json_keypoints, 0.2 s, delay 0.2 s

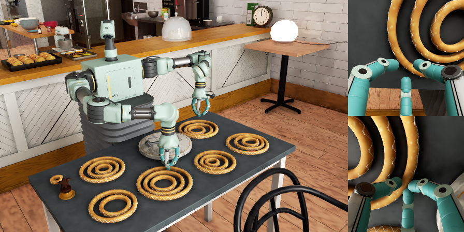R 581 -63 16, 7 -8 -99, -67 73 -10, 7, tips 0 -15 146, 8 8 144, -4 7 143. L 316 363 58, 6 -8 -100, 60 -79 9, 27, tips 0 22 147, 19 -11 146, -19 -11 146. Base. Camera 1534 -763 759, -73 56 -40, 62 78 -3
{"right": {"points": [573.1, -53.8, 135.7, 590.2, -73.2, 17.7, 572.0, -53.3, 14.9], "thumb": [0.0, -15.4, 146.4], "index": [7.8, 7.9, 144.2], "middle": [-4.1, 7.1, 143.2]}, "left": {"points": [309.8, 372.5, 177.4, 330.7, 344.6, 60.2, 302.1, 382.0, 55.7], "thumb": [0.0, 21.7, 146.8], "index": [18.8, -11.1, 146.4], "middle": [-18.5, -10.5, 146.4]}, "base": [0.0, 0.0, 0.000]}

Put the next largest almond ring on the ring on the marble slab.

{"right": {"points": [568.9, -52.3, 185.2, 584.7, -69.3, 67.1, 570.7, -55.1, 64.9], "thumb": [0.0, 5.5, 134.4], "index": [-6.9, -6.9, 132.3], "middle": [4.9, -7.9, 134.2]}, "left": {"points": [301.1, 381.9, 163.8, 325.3, 354.5, 47.0, 293.4, 390.0, 41.9], "index": [19.0, -11.3, 146.5], "middle": [-18.9, -10.6, 146.6]}, "base": [-0.2, 0.2, 0.000]}
